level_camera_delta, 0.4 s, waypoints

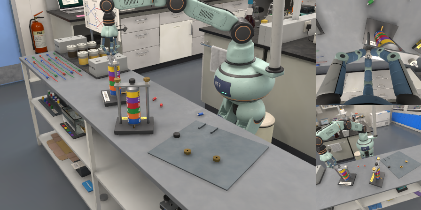R -262 533 1752, -1 100 0, -3 0 -100, 14, tips 0 -15 147, 13 7 146, -14 7 146. Base. Camera 783, -1 44 90, 100 2 0

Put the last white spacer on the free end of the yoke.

R500506500500500500486t500504498i495497498m506497497 B500500500
